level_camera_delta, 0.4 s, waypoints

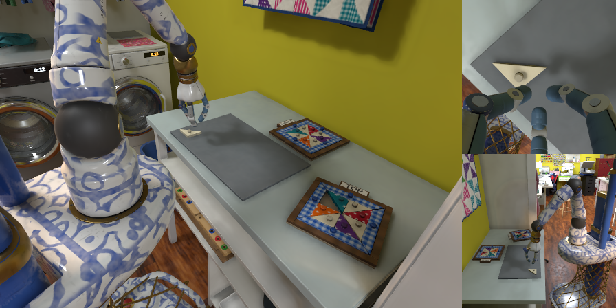R -104 441 831, 9 99 13, 85 -1 -53, 20, tips 0 -18 147, 15 9 147, -16 9 147. Base. Camera 520, 2 57 82, 100 -4 0

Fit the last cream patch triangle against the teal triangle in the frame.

R475528517485497509501t500500500i500500500m500500500
